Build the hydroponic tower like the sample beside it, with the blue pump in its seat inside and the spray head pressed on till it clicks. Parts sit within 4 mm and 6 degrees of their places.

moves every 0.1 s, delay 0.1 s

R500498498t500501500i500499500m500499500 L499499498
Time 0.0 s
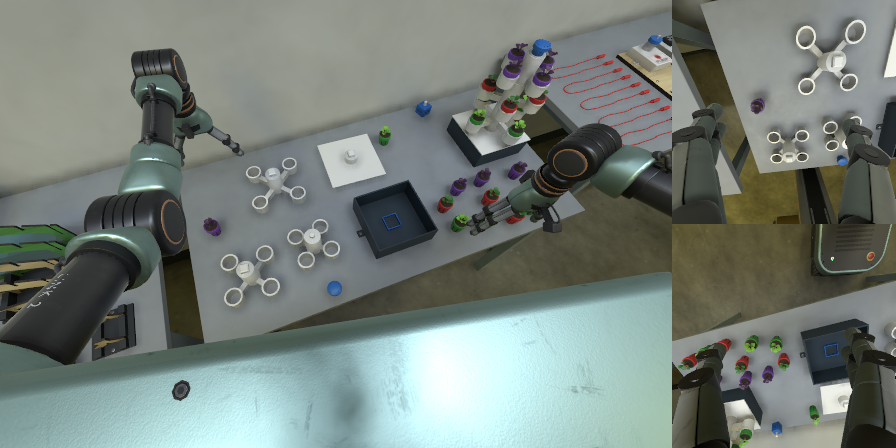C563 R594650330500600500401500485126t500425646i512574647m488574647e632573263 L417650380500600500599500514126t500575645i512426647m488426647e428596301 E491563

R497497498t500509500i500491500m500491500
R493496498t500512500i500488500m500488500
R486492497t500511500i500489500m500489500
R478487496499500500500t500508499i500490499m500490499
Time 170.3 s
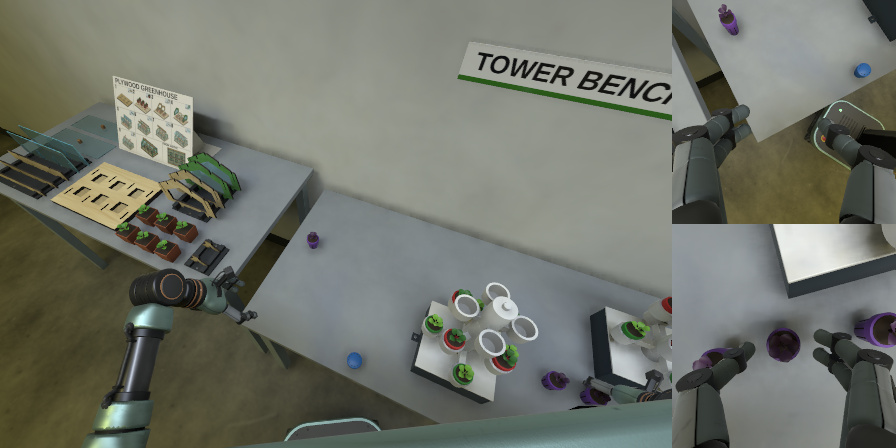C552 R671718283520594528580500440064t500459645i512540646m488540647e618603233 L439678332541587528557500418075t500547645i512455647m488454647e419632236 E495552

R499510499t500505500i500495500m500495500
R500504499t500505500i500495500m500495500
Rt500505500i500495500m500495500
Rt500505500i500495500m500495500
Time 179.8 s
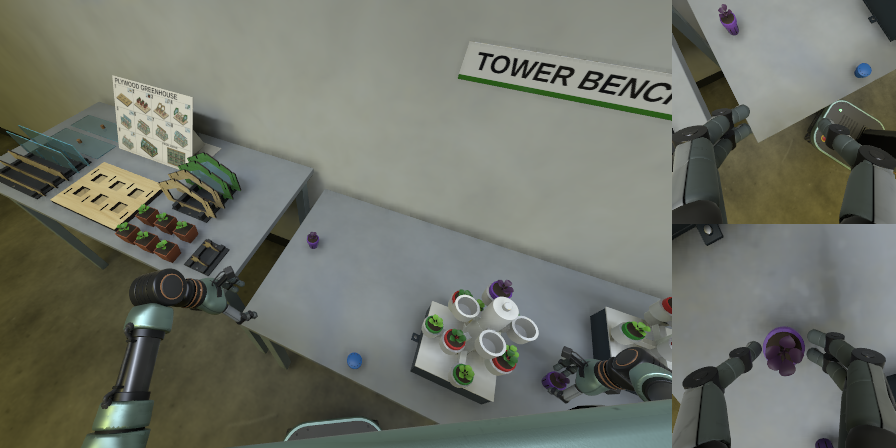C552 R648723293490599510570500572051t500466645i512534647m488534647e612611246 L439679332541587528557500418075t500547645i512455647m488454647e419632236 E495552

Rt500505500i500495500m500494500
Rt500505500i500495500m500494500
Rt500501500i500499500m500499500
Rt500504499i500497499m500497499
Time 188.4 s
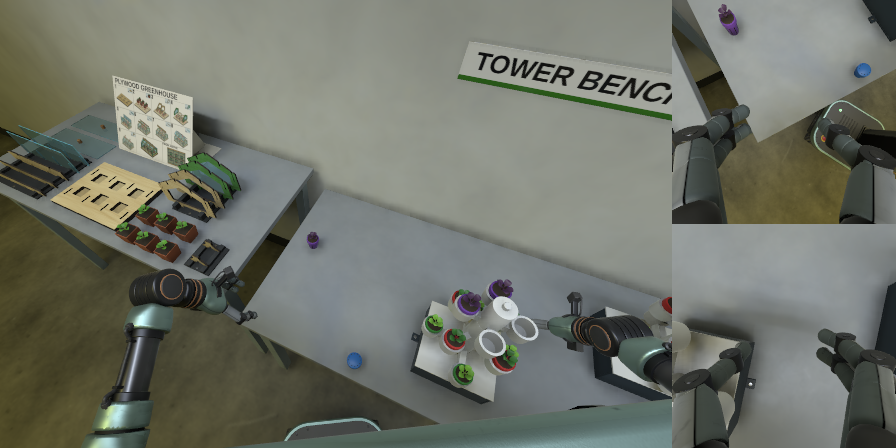C552 R637699320510590542598499478074t500454645i512545647m488545647e622597234 L439678332541587528557500418075t500547645i512455647m488454647e419632236 E495552

R502519492504509499500
R500510497502504499500
R500504499
hold
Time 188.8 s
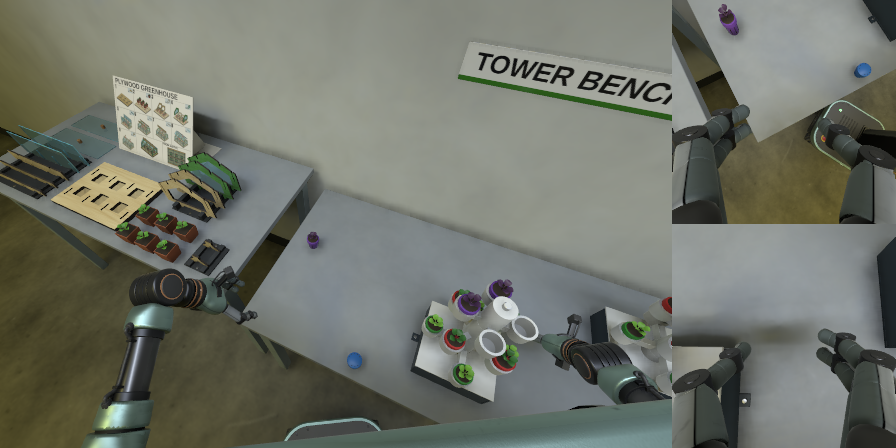C552 R638708316519587546593500463074t500454645i512545647m488545647e615605230 L439679332541587528557500418075t500547645i512455647m488454647e419632236 E495552

hold
hold
B502500497
B507498487
B515495472
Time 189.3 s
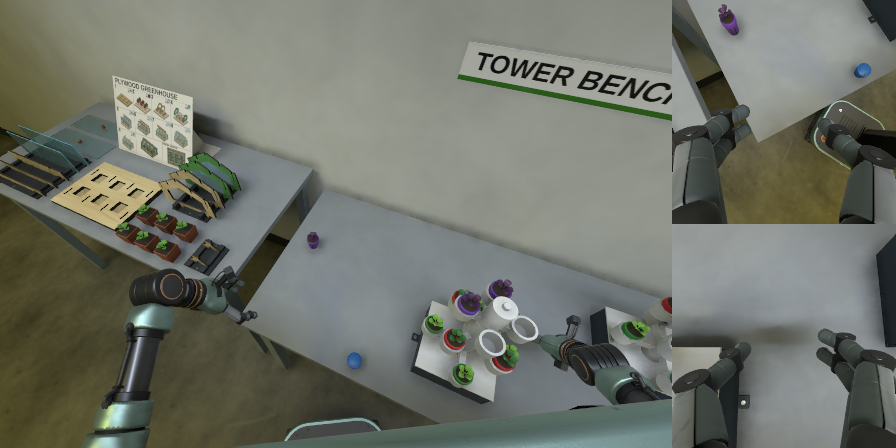C552 R638709316519587546593500462074t500454645i512545647m488545647e615606230 L439679332541587528557500418075t500547645i512455647m488454647e419632236 E495552

B523492456
B531490443
B535488435
B539487428
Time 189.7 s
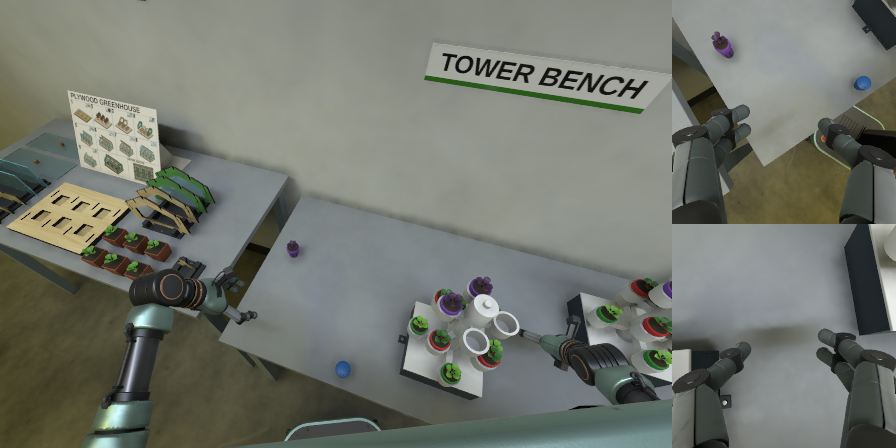C552 R639708317519586546593500462074t500454645i512545647m488545647e615606231 L439678332541587529557500418075t500547645i512455647m488454647e420632237 E495552

B540486425
B540486424
B538486427
B534487433
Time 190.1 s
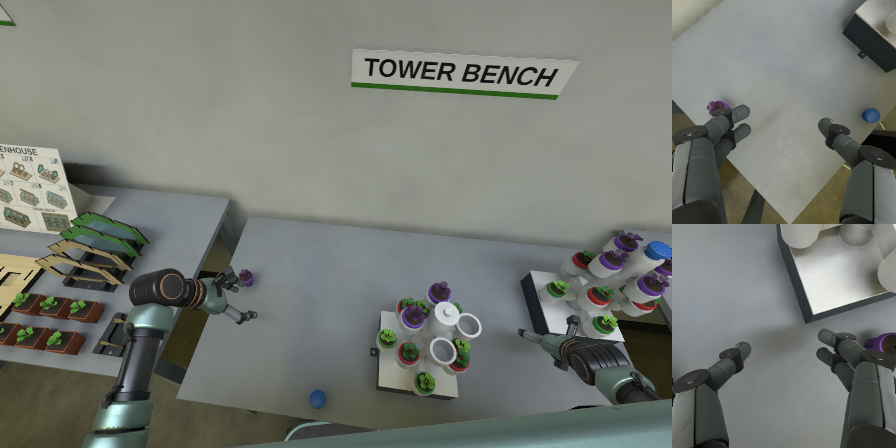C552 R639708316519587546593500462074t500454645i512545647m488545647e615606230 L439679332541587528557500418075t500547645i512455647m488454647e420632236 E495552

B529489443
B524492455
B517495468
B508498485
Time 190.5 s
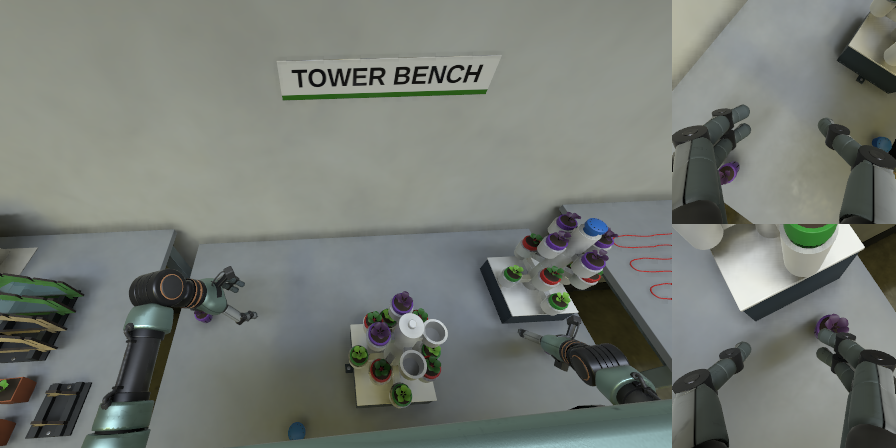C552 R638709315519587546593500462074t500454645i512545647m488545647e614606229 L439678331540587528557500418075t500547645i512455647m488454647e419632235 E495552

hold
hold
hold
hold
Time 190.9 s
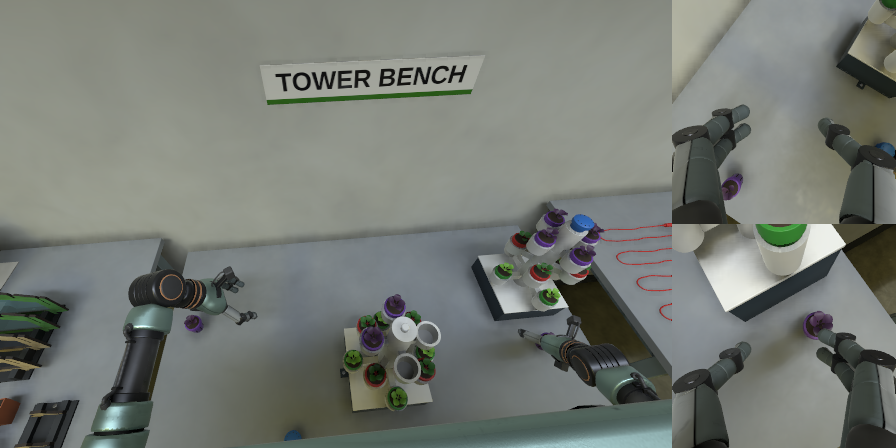C552 R638708316519587546593500462074t500454645i512545647m488545647e615606230 L439678331541587528557500418075t500547645i512455647m488454647e419632235 E495552

hold
hold
hold
hold
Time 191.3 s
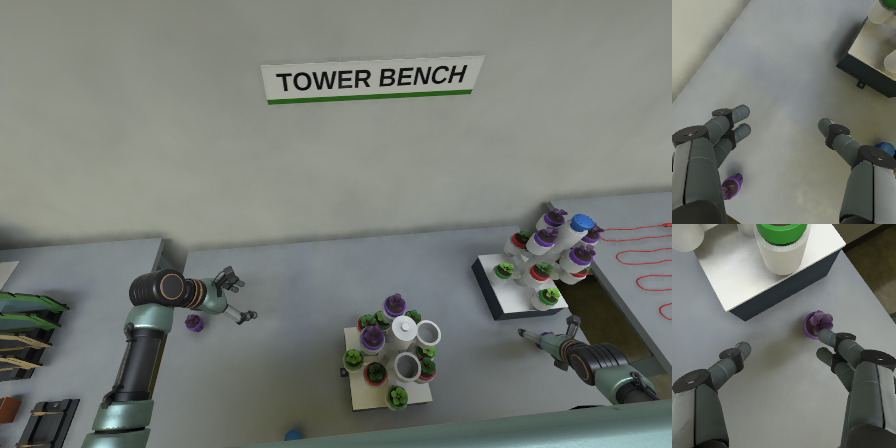C552 R638709316519587546593500462074t500454645i512545647m488545647e615606230 L439679332541587528557500418075t500547645i512455647m488454647e419632236 E495552

R504493499
R511490501499500500500
R524490505499499501500
R533495507499499501500
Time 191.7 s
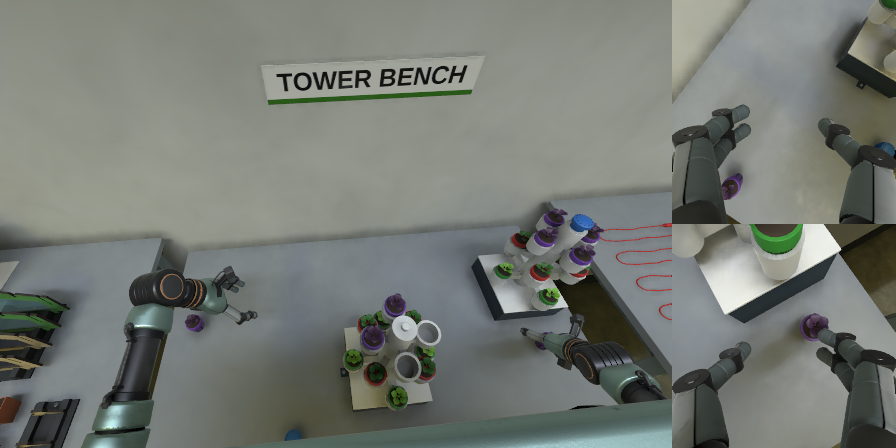C552 R640707316519587546593500462074t500454645i512545647m488545647e617604231 L439678332541587528557500418075t500547645i512455647m488454647e420632236 E495552

R534500506501499500500
R526505504502500499500
R515506501
R506504500
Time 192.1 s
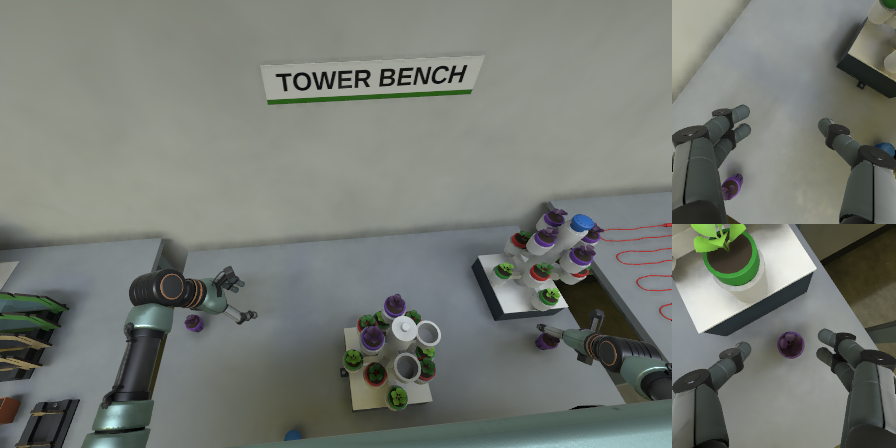C552 R653707319518587546593500463074t500454645i512545647m488545647e617604236 L439679332541587528557500418075t500547645i512455647m488454647e419632236 E495552

hold
R499500499
hold
hold
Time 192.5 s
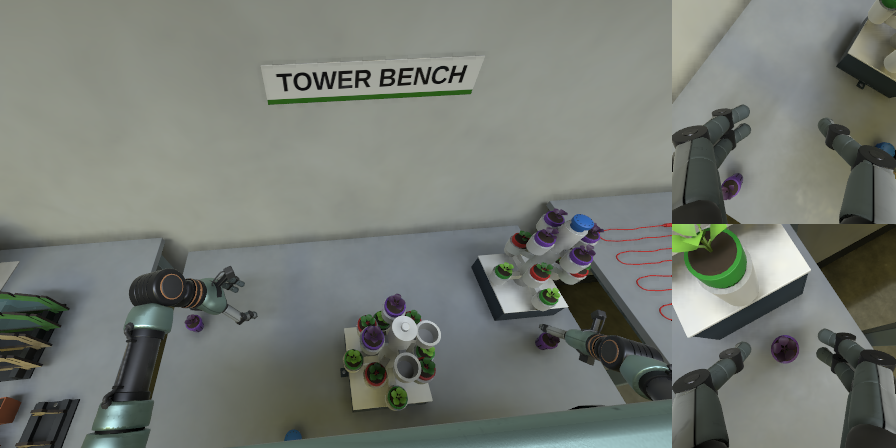C552 R655708319518586547593500463074t500454645i512545647m488545647e616606238 L439679332541587528557500418075t500547645i512455647m488454647e419632236 E495552

R500507499t500504500i500496500m500496500
R499516498t500505500i500495500
R499526498t500505500m500496500
R499529498t500505500i500495500m500495500
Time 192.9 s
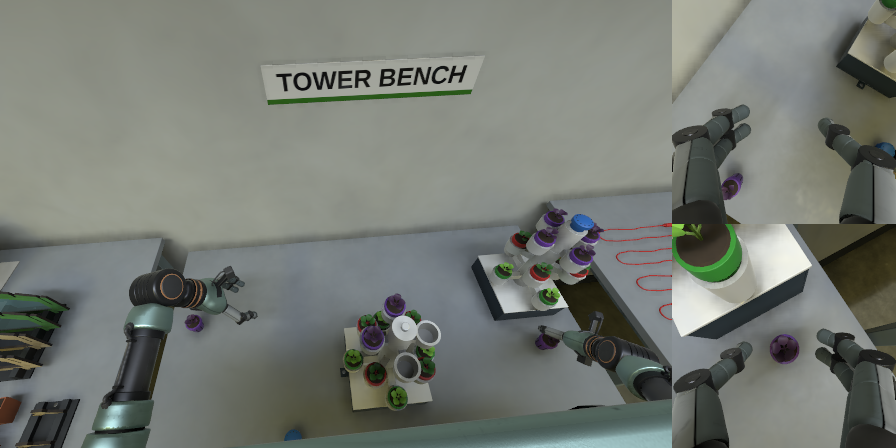C552 R655712319518586547593500463069t500457645i512543647m488543647e614609240 L439679332541587528557500418075t500547645i512455647m488454647e419632236 E495552

R498526499t500505500i500495500m500495500
R499517499t500505500i500495500m500495500
R499510499t500505500i500495500m500495500
Rt500505500i500495500m500495500
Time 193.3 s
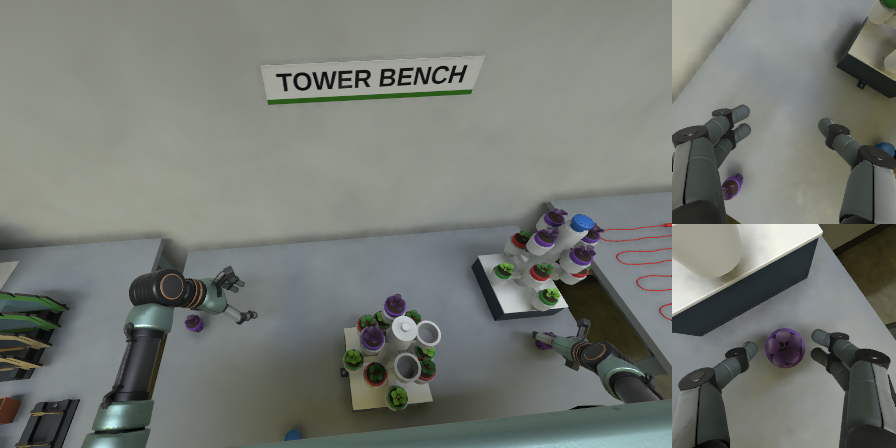C552 R654722319518586547593500463059t500462645i512537647m488538647e607616248 L439679332541587528557500418075t500547645i512455647m488454647e419632236 E495552

R500500499t500505500i500495500m500495500
Rt500505500i500495500m500494500
Rt500505500i500495500m500494500
Rt500505500i500495500m500494500
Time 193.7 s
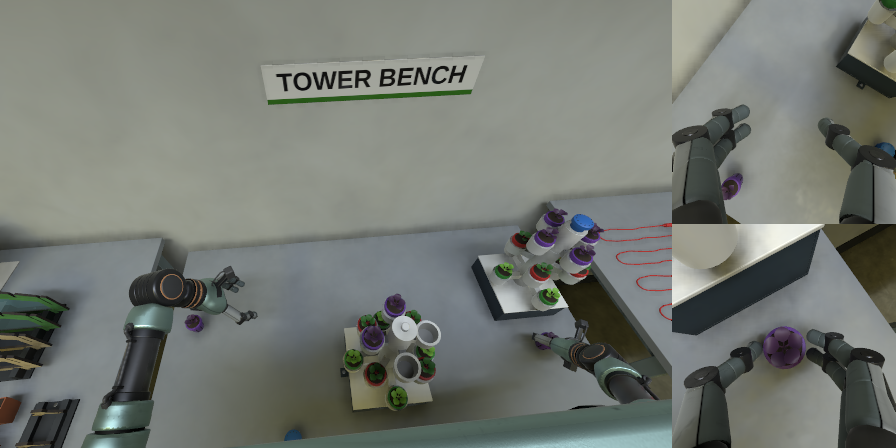C552 R654723319518586547593500463048t500468646i512532647m488532647e606616250 L439678332541587528557500418075t500547645i512455647m488454647e419632236 E495552

Rt500505500i500495500m500494500
Rt500500499i500495500m500499500
Rt500502499i500498499m500497499
Rt500506498i500497498m500495498
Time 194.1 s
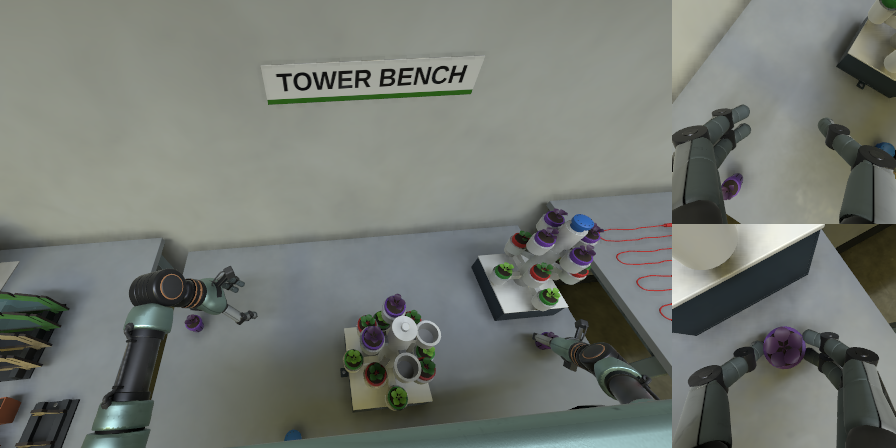C552 R654723319519586547593500463041t500470646i512528647m488529647e606616250 L439679332541587528557500418075t500547645i512455647m488454647e419632236 E495552

R500498499t500511498i500495498m500493498
R500495499m500493498
R499489499i500494499
R496479499500498500500
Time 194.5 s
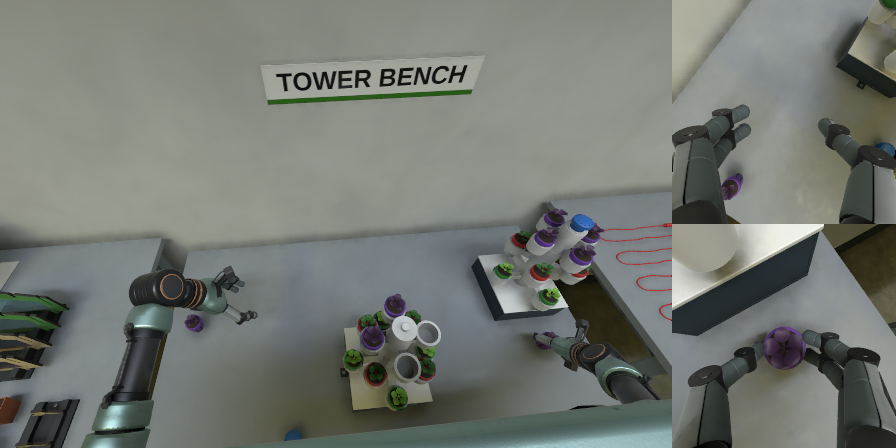C552 R655723319518587547593500463040t500471645i512528646m488528647e606616249 L439679332541587528557500418075t500547645i512455647m488454647e419632236 E495552

R490470500500495501500
R477462505500487501500
R463459511501479502500
R451460515501473503500
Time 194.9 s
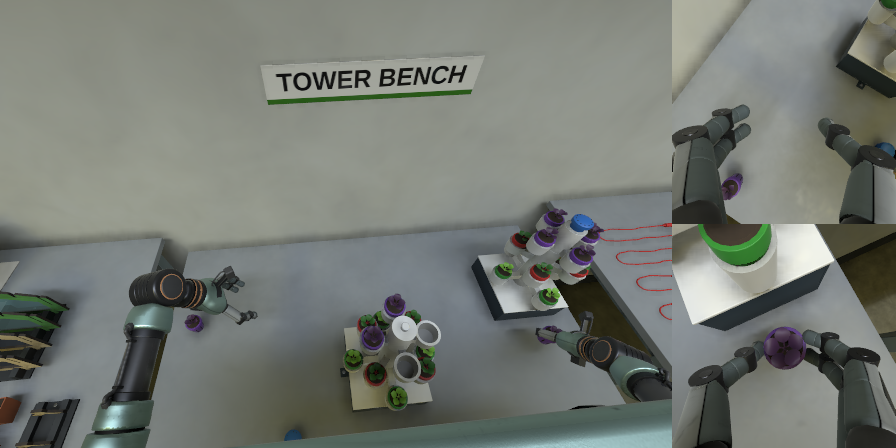C552 R650712320514587548596500471040t500472645i512528646m488528647e614609239 L439678332541587528557500418075t500547645i512455647m488454647e419632236 E495552

R446465517501470504500
R444466518501468503500
R443465518501467503500
R445465514501468502500
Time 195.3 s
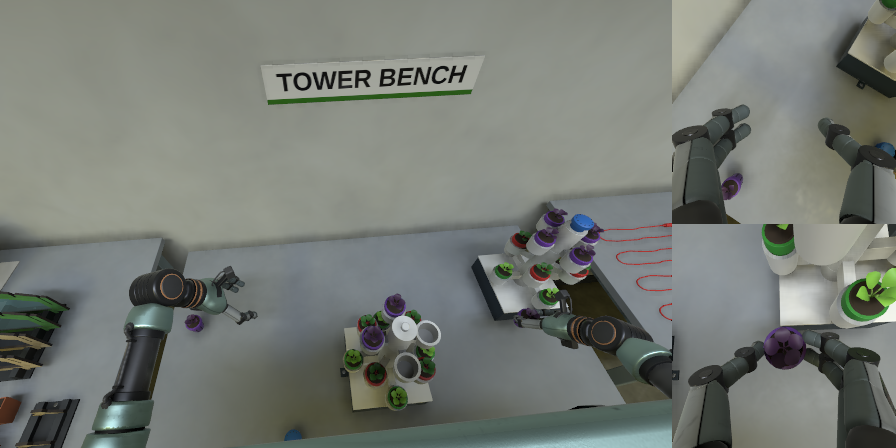C552 R626696327488586549599504517040t500472645i512528646m488528647e621599235 L439679332541587528557500418075t500547645i512455647m488454647e419632236 E495552

R443463512502467502500
R444463508502467502500
R444461506501467502500
R446460501501467501500
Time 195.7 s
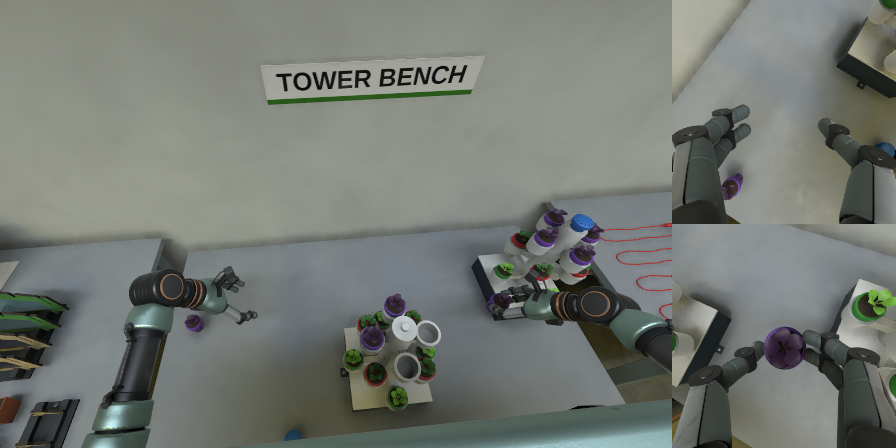C552 R606684332468585541584506554040t500472645i512528646m488528647e625593239 L439678332541587528557500418075t500547645i512455647m488454647e419632236 E495552

R447458498502467501500
R448457493502468501500
R450457489501468500500
R451456483501468499500
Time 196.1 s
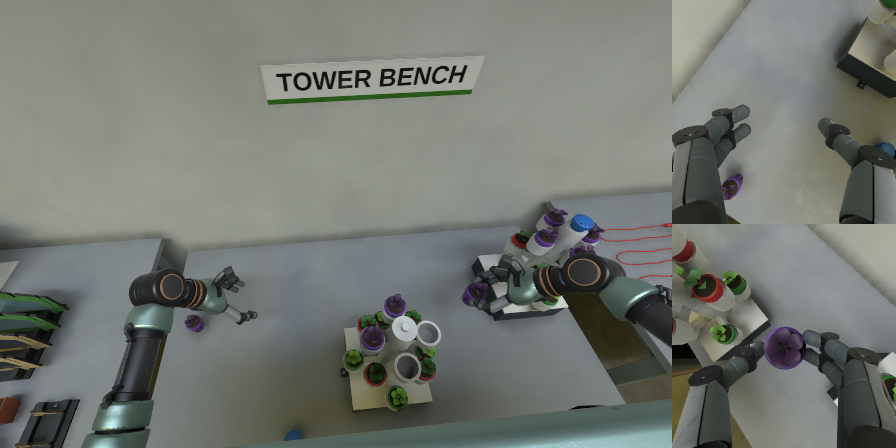C552 R581665330451584521546505589040t500472645i512528646m488528647e627590244 L439679332541587528557500418075t500547645i512455647m488454647e419632236 E495552

R452457479502468499500
R454458473502468499500
R456460468502468499500
R460467464501471499500
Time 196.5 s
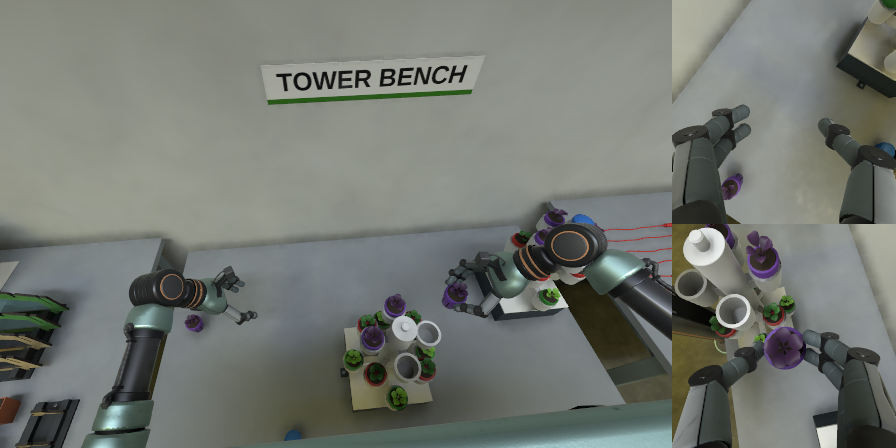C552 R562648321448585500502502600040t500472645i512528646m488528647e626593248 L439679332541587528557500418075t500547645i512455647m488454647e419632236 E495552

R464476463501474499500
R474492469501480499500
R483506477501487499500
R491511486500494500500
